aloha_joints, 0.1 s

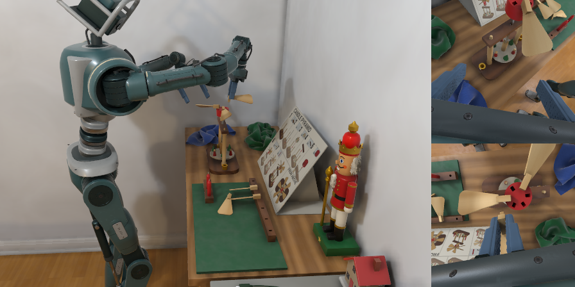R joints 97 12 -86 60 102 -102 -118, 532 -53 317, -16 4 -99, 20 98 1, 10. L joints 43 51 -36 111 88 -75 -28, 466 153 258, 21 -64 -74, -95 -32 0, 110. Torso joints 486. Base. Camera -176 -1421 773, 39 83 -40, 91 -42 1
[0.759, 0.885, -0.624, 1.940, 1.538, -1.303, -0.484, 1.00, 1.687, 0.205, -1.496, 1.050, 1.775, -1.783, -2.057, 0.09, 0.486, 0.000, 0.000, 0.000]

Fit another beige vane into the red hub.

[0.761, 0.885, -0.623, 1.940, 1.540, -1.305, -0.483, 1.00, 1.678, 0.067, -1.538, 0.897, 1.755, -1.780, -2.356, 0.00, 0.486, 0.000, 0.000, 0.000]
